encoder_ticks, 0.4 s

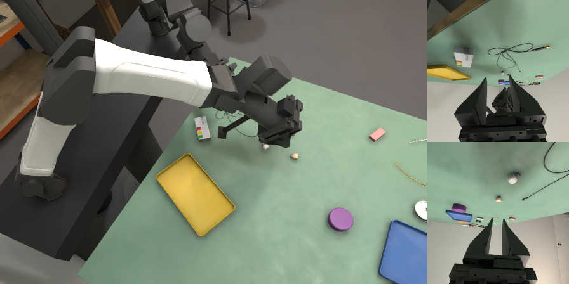R joints 34 42 79 14 108 16, 561 -9 78, 73 13 -68, -18 98 -1, 21. L joints 39 3 140 -11 96 7, 363 71 68, 64 -38 -67, 49 87 -2, 47. Camera 564 -361 665, -25 44 -87, 93 35 -9
2435,2532,2947,2202,3272,2229,21,2493,2079,3645,1923,3145,2130,47

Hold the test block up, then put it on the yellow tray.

2480,2635,2776,2295,3347,2327,21,2493,2050,3680,1923,3020,2013,58
